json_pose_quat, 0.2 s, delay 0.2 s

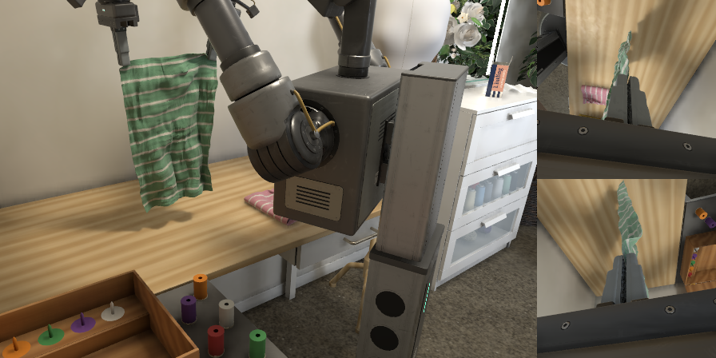R 439 -47 1236, 11 25 -96, -92 39 0, 3. L 530 160 1237, -3 -8 -100, 92 -40 0, 2. Base. Camera -245 910 1392, 43 -82 -39, -88 -48 4
{"right": {"position": [0.439, -0.047, 1.236], "rotation": [0.114, -0.545, 0.827, 0.074], "gripper": 0.003}, "left": {"position": [0.530, 0.160, 1.237], "rotation": [0.025, 0.837, 0.546, -0.037], "gripper": 0.002}, "base": [0.000, 0.000, 0.000]}

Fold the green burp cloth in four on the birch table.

{"right": {"gripper": 0.005}, "left": {"gripper": 0.000}, "base": [-0.014, 0.000, -0.032]}
